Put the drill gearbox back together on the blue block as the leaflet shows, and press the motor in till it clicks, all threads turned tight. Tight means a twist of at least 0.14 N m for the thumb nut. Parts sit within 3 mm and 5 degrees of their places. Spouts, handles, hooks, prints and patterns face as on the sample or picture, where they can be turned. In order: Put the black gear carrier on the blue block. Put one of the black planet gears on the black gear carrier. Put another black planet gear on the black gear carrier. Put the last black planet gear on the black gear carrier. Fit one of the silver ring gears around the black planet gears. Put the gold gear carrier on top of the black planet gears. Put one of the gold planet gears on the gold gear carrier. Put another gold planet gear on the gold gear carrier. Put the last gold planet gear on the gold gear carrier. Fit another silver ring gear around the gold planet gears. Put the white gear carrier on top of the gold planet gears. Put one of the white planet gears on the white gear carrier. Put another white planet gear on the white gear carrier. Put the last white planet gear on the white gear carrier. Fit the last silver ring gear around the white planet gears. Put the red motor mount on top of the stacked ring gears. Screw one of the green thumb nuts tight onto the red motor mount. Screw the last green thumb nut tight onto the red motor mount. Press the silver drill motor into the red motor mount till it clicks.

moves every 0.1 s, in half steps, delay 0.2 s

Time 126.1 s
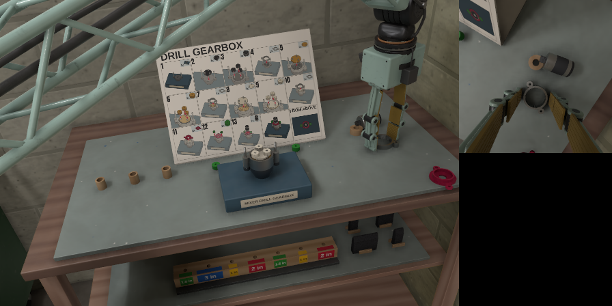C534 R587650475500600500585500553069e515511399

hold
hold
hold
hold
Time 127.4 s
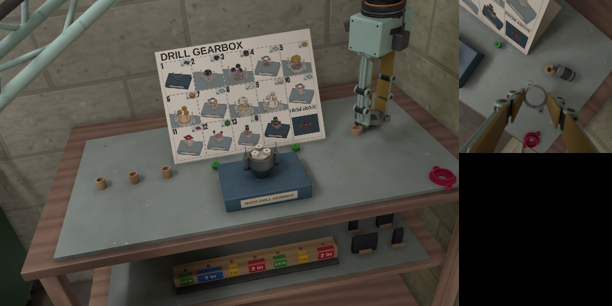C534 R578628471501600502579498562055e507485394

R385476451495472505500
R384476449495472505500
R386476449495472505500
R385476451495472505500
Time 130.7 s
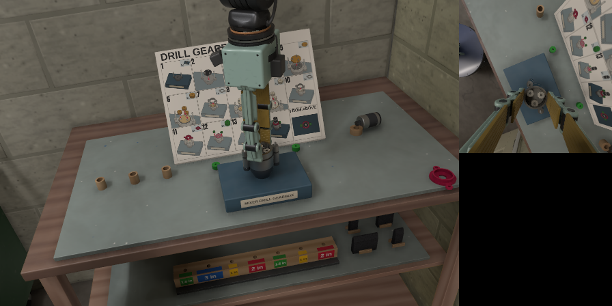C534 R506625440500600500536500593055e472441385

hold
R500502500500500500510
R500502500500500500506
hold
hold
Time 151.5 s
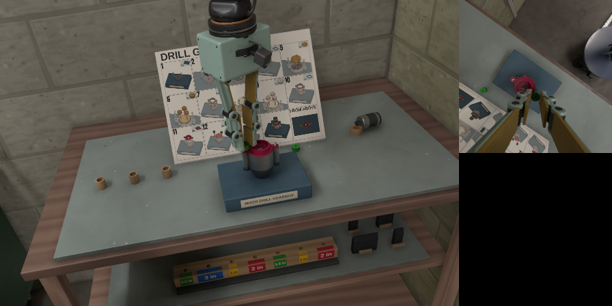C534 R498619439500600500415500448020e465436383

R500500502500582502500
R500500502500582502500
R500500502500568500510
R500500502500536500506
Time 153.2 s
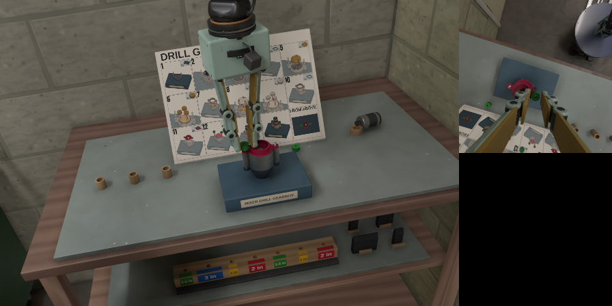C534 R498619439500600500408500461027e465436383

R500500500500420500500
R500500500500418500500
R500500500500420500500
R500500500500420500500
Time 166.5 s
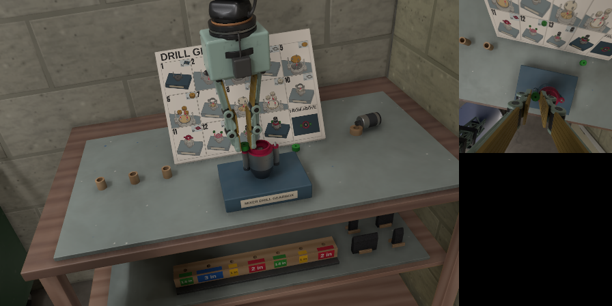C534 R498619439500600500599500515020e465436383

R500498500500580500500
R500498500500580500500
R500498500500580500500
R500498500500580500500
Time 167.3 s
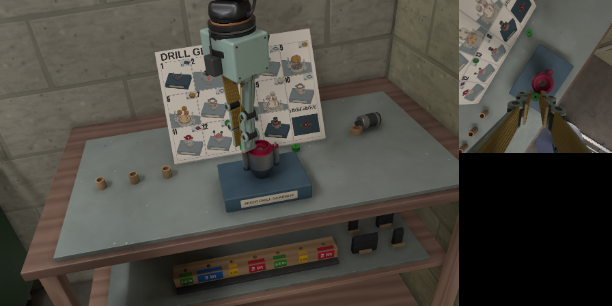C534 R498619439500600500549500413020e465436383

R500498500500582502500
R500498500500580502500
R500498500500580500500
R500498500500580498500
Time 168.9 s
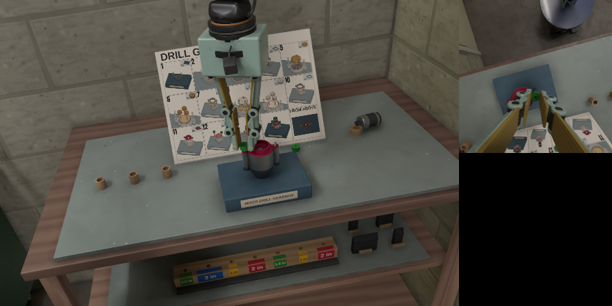C534 R498620439500600500404500528021e465436383

hold
hold
R500500500500466500500
R500502500500434500500
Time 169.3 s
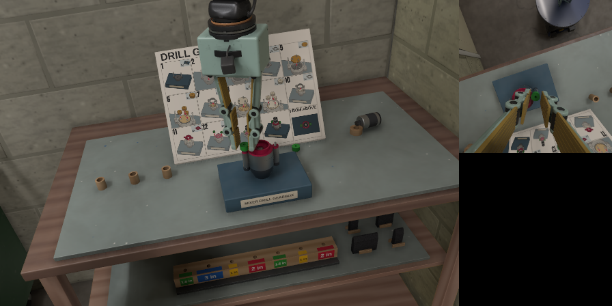C534 R498619439500600500405500530027e465436383

R500500500500420500500
R500500500500418500500
R500500500500418500500
R500500500500420500500
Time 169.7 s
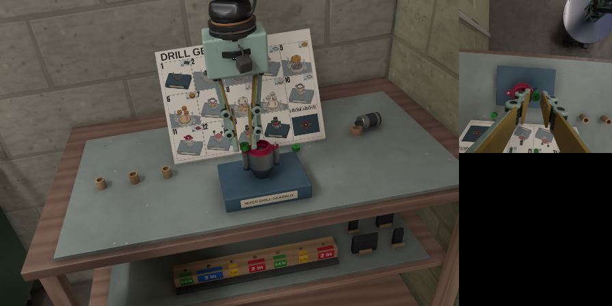C534 R498619439500600500401500483027e465436383

R500500500500420500500
R500500500500420500500
R500500500500420500500
R500500500500420500500
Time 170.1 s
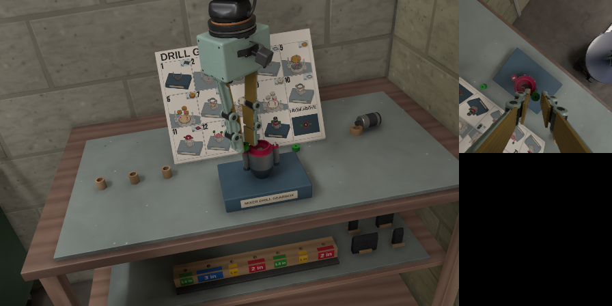C534 R498619439500600500429500430027e465436383

R500500500500418500500
R500500500500418500500
R500500500500420500500
R500500500500420500500
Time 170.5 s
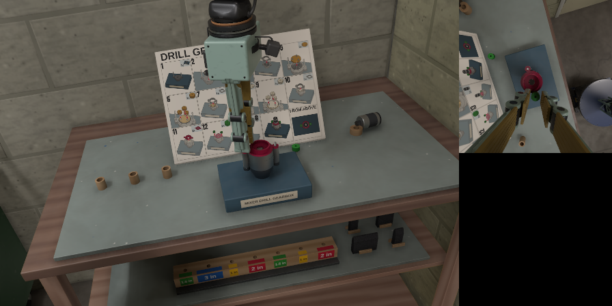C534 R498619439500600500474500403027e465436383

R500500500500420500500
R500500500500420500500
R500500500500420500500
R500500500500420500500
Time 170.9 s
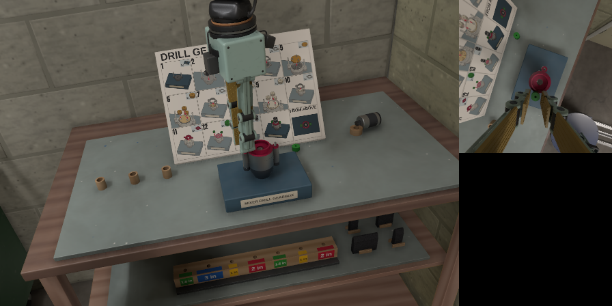C534 R498619439500600500541500409027e465436383

R500500500500420500500
R500500500500420500500
R500500500500420500500
R500500500500420500500
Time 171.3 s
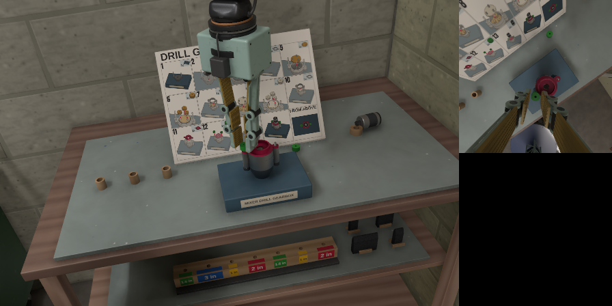C534 R498619439500600500582500442027e466436383

R500500500500420500500
R500500500500420500500
R500500500500420500500
R500500500500420500500
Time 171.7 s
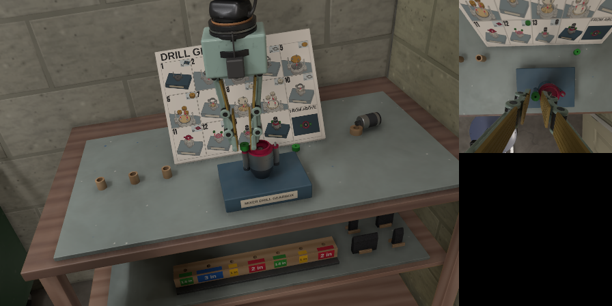C534 R498620439500600500600500507027e466436383

R500500500500420500500
R500500500502418500500
R500500500502420500500
R500500500500420500500
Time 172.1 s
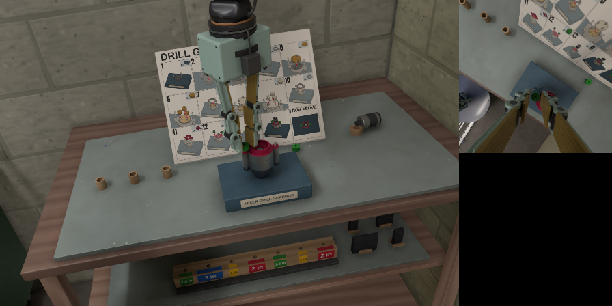C534 R498619439500600500578500563027e465436383

R500500500500420500500
R500500500500420500500
R500500500500420498500
R500500502500418498500
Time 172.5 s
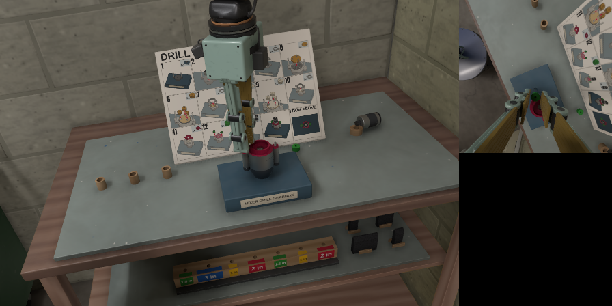C534 R498619439500600500528500596027e466436383

R500500500500420500500
R500500500500420500486
R500500500500442500500
R500500500500474500500
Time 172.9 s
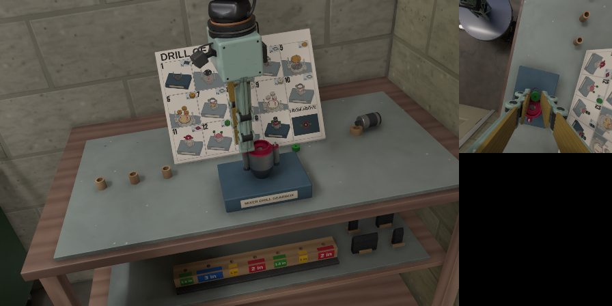C534 R498619439500600500475500597027e465436383

hold
hold
R500500500500522500500
R500500500500554500500
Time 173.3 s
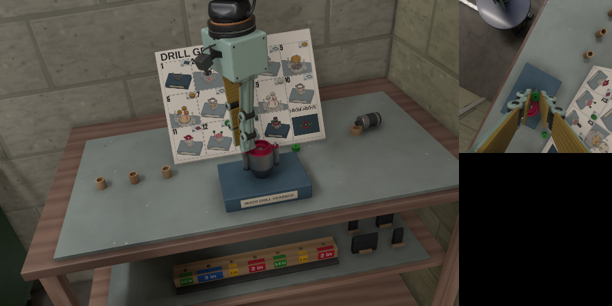C534 R498619439500600500450500587021e465436383

R500500500500574500500
R500500500500580500500
R500500500500580500500
R500500500500580500500
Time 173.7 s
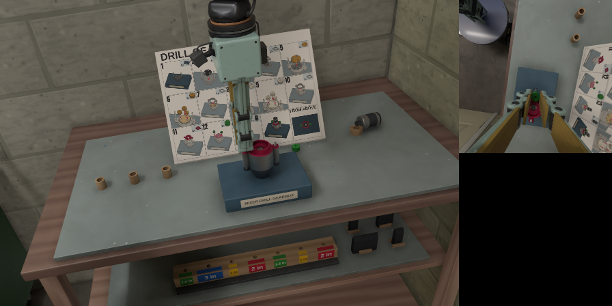C534 R498619439500600500482500598021e465436383

R500500500500582500500
R500500500500582500500
R500500500500580500500
R500500500500580500500
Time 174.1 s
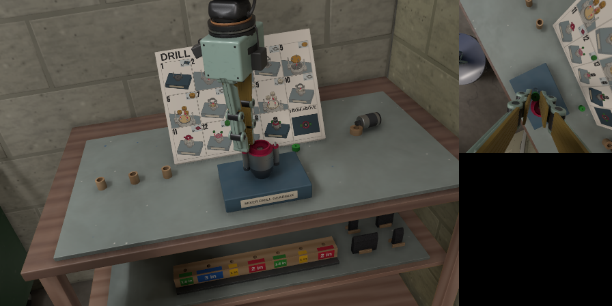C534 R498619439500600500549500587021e465436383

R500500500500580500500
R500500500500580500500
R500500500500580500500
R500500500500580500500
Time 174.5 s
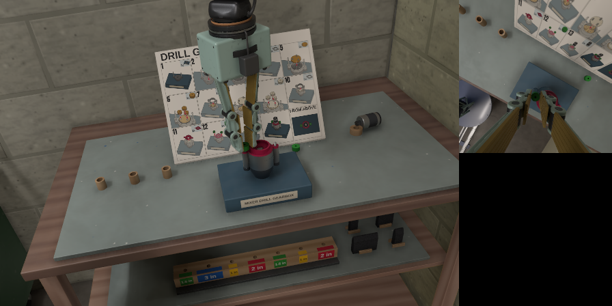C534 R498619439500600500590500544021e465436383

R500500500500582500500
R500500500500582500500
R500500500500580500500
R500500500500580500500
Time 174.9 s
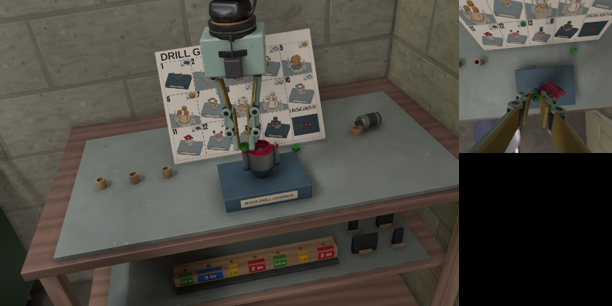C534 R498619439500600500599500485021e465436383

R500500500500580500500
R500500500500580500500
R498500500500580500500
R498500500500580500500
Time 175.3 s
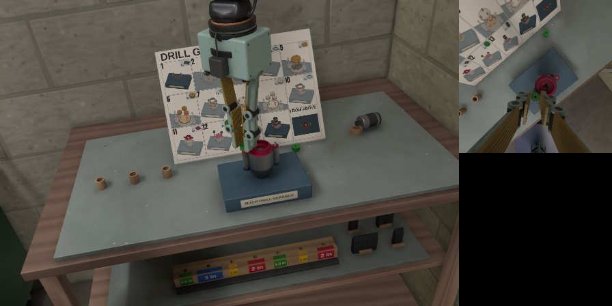C534 R498619439500600500573500431021e465436383

R498500500500580500500
R500500500500582500500
R500500500500582500500
R498500500500580500500
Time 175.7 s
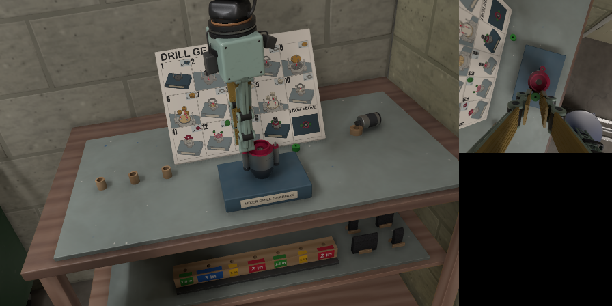C534 R498619439500600500521500402021e465436383

R498500500500580500500
R498500500500580502500
R500500500500580502500
R500500500500580500500
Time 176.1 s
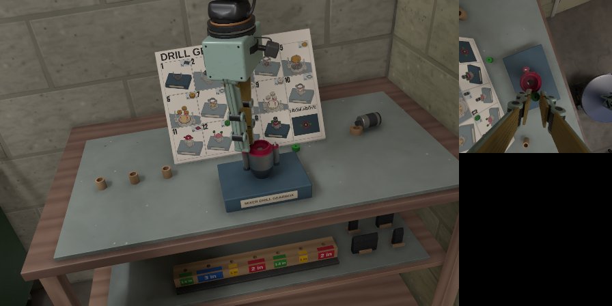C534 R498620439501600500461500408021e465436383

R500500502500580500500
R498500502500580500500
R500500502502582502500
R500500502500582500500
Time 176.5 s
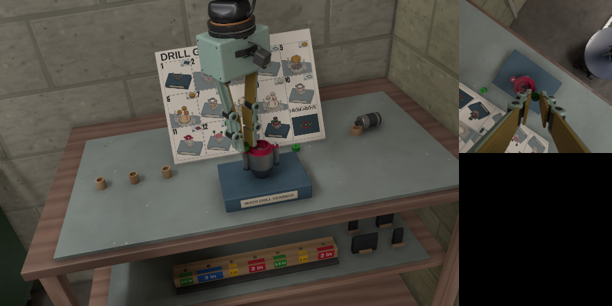C534 R498620439501600500420500440021e465436383

R500500500500580500500
R500500502500580500500
R500500500502570500510
R500500502502540500506
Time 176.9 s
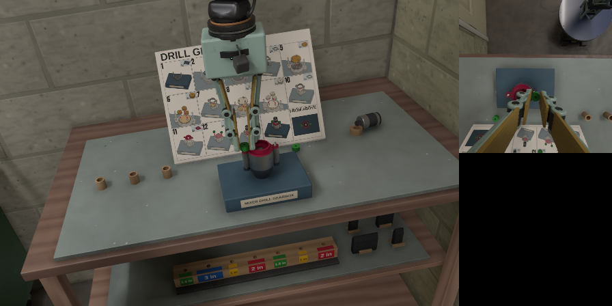C534 R498620439500600499400500505021e465436383

hold
R500500500
R500500498500500500500
hold
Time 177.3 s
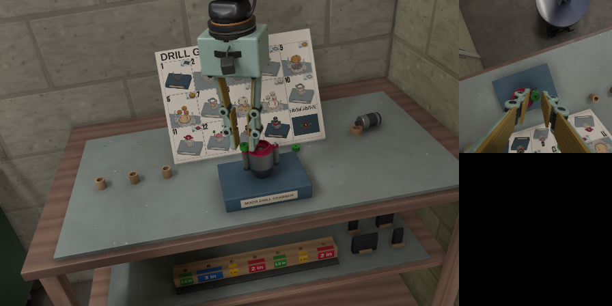C534 R498620439500600500405500530027e465436383

hold
hold
R500500500500464500500
R500500500500430500500
R500500500500418500500
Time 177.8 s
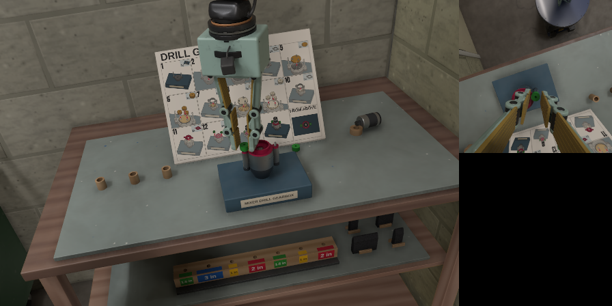C534 R498620439500600500405500530027e465436383

R500500500500418500500
R500500500500418500500
R500500500500416500500
R500500500500416500500
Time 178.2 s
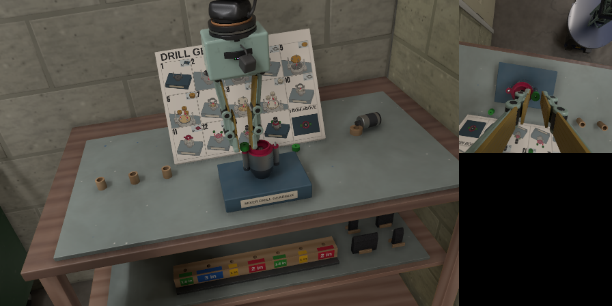C534 R498620439500600500403500475027e465436383

R500500500500418500500
R500500500500418500500
R500500500500418500500
R500500500500418500500
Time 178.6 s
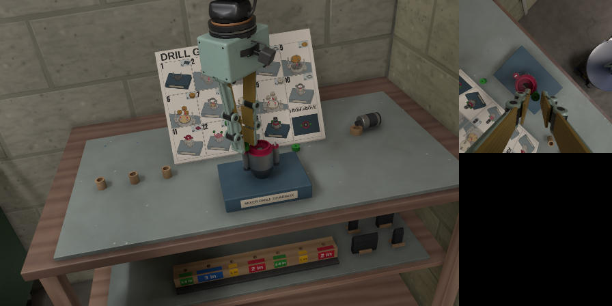C534 R498620439500600500431500428027e465436383

R500500500500418500500
R500500500500418500500
R500500500500418500500
R500500500500418500500
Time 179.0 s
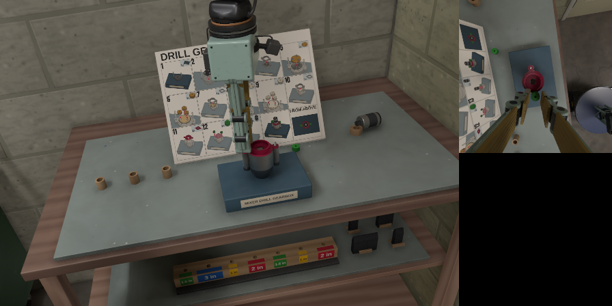C534 R498620439500600500493500400027e466436383

R500500500500416500500
R500500500500416500500
R500500502500418500500
R500500502500418500500
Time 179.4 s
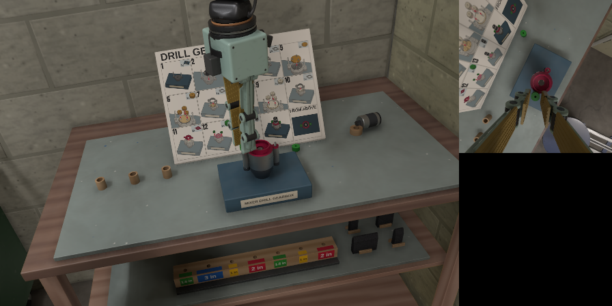C534 R498620439500600500553500415027e466436383

R500500500500418500500
R500500498500418500500
R500500500500418500500
R500500500500418500500
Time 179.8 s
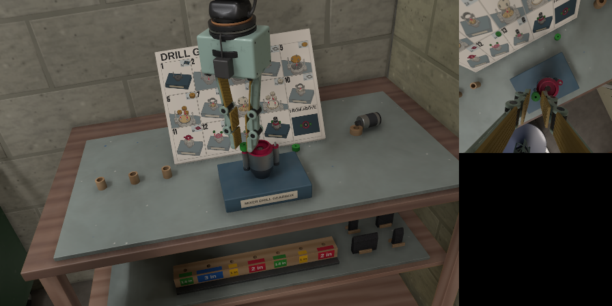C534 R498620439500600500593500462027e465436383

R500500500500418500500
R500500500502418500500
R500500500502418500500
R500500500500418500500
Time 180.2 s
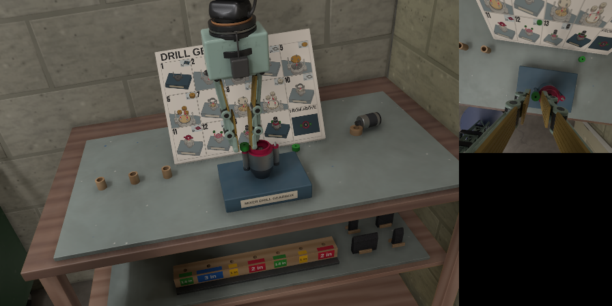C534 R498620439500600500597500523027e465436383

R500500500500416500500
R500500500500418500500
R500500500500418498500
R500500500500418498500
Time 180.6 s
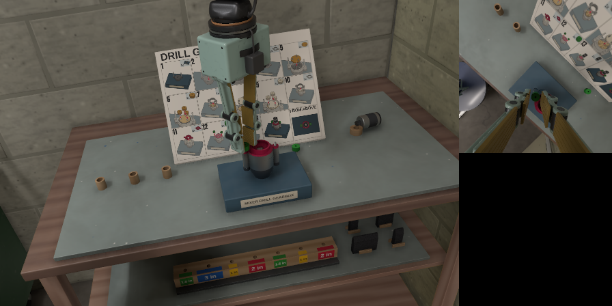C534 R498620439500600500565500576027e466436383

R500500500500418500500
R500500500500436500485
R500500500500468500500
hold
